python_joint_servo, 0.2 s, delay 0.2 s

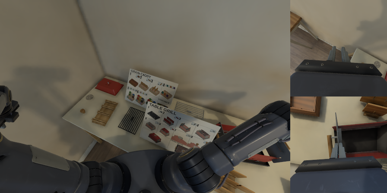R joints 66 46 -23 38 -4 87 -62, 139 -772 200, -33 9 -94, 28 96 0, 2. L joints 106 -17 60 106 -35 43 -120, 302 568 378, 5 62 -78, 100 -9 0, 17. Torso joints 581. Base. Camera 48 -11 790, 63 -7 -77, -11 -99 0
right.servo_j([1.151, 0.803, -0.410, 0.670, -0.074, 1.518, -1.081])
right.gripper.move(0.002)
left.servo_j([1.850, -0.291, 1.043, 1.844, -0.611, 0.749, -2.086])
left.gripper.move(0.017)
torso.move(0.581)
base.move(0.000, 0.000, 0.000)

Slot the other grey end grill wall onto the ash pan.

right.servo_j([1.157, 0.851, -0.403, 0.707, -0.070, 1.435, -1.060])
right.gripper.move(0.000)
